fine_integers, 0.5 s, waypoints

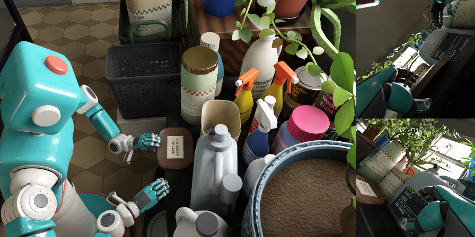R 356 -58 641, 54 54 -64, 62 26 74, 41, tips 10 5 82, 14 56 82, 2 56 82, -8 56 80, -18 58 72. L 361 125 558, 94 -28 -19, -15 17 -97, 39, tips 9 -7 82, 14 -56 83, 3 -55 83, -8 -56 80, -19 -58 72. Camera 381 -404 1394, 6 61 -79, 100 -10 0
35628,-5845,64093,13339,23061,11992,4075,974,538,8236,1437,5630,8235,249,5576,8241,-819,5617,8021,-1801,5788,7198,36109,12479,55834,-10722,16223,-12231,3882,947,-703,8219,1399,-5603,8320,270,-5548,8314,-812,-5590,8015,-1854,-5790,7238

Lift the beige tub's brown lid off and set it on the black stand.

35626,-5837,64101,13335,23056,11997,4047,1019,572,8158,1434,5636,8232,252,5592,8244,-816,5633,8022,-1802,5784,7200,30246,14286,58539,-11492,17443,-11294,4760,947,-205,8216,1377,-5974,8319,221,-5947,8312,-862,-6049,8013,-1788,-6097,7172
